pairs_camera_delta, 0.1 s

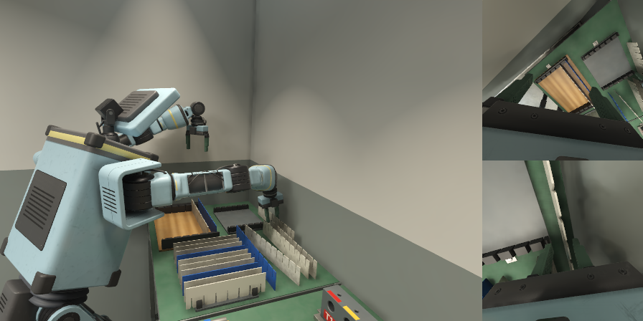R 151 279 1337, 12 96 26, 93 -20 31, 38. L -234 -66 1479, -4 98 20, 86 13 -49, 110. Base. Camera 580, 3 -98 -20

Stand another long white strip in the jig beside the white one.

R: position x=+1 y=+0 z=-1 grip=-38 | L: position x=+0 y=+0 z=+0
